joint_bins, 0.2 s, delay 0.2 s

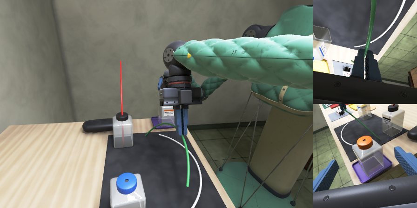R joints 6 33 -5 134 -111 62 -20, 630 -176 141, 53 78 -34, 83 -56 0, 110. L joints 95 35 -99 105 79 -104 151, 761 157 149, 7 42 -91, -99 15 0, 5. Torso joints 624. Camera 982 494 420, -35 -83 -43, -93 36 5

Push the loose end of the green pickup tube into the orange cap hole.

128 128 128 128 128 128 128 255 138 123 116 122 146 132 151 0 128
